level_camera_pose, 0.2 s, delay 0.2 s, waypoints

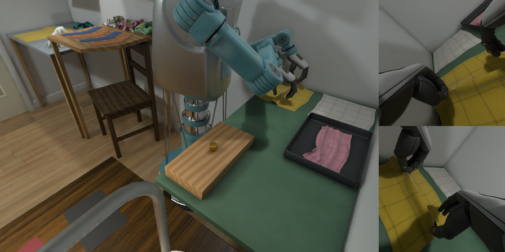R 425 504 915, 0 100 0, 91 0 -42, 40, tips 15 20 124, 21 74 126, 4 75 125. L 533 500 1038, 0 100 -1, -87 0 48, 0, tips 15 -43 122, 21 -55 124, 4 -53 123. Base. Camera 552, 0 60 80, 100 1 0
R606626479500600500591500458040t500500500i500500500m500500500 L633625510500600499413500548000t500500500i500500500m500500500 B500500500

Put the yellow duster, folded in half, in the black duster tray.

R606630480500600500590500457040m500501500 L633625510501600499412501548000t502488495i499510496m500501500 B500499500
